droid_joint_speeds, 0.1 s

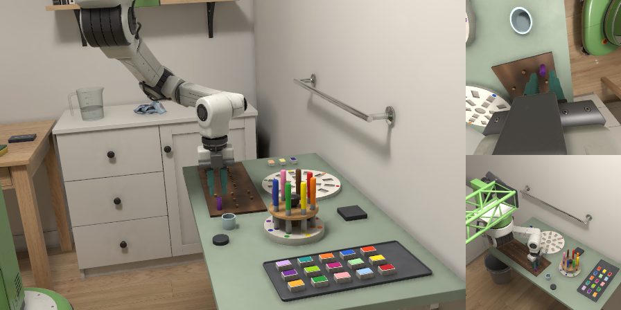R joints -75 60 120 128 -49 -88 34, 566 -11 829, 0 0 -100, -100 9 0, 23. Torso joints 487. Base. Camera 402 -1222 1334, 16 93 -32, 98 -19 -5

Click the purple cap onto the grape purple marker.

[0.02, -0.08, 0.13, -0.18, 0.13, 0.14, 0.04, 0.75, 0.000, 0.000, 0.000, 0.00]
